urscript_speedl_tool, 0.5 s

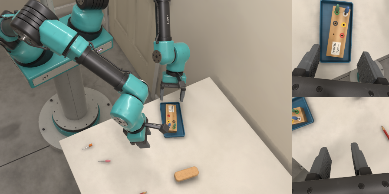R 57 967 485, 36 93 -2, -7 0 -100, 40. L 174 1029 716, -3 84 -54, -100 0 4, 73. Camera 1124, 5 82 57, 100 -6 0

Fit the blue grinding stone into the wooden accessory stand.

speedl(in_tool([0.000, 0.000, 0.000, 0.00, 0.00, 0.00]), a=5) # right
rq_move(145) # right
speedl(in_tool([0.014, 0.015, -0.065, 0.00, 0.00, 0.00]), a=5) # left
rq_move(57) # left
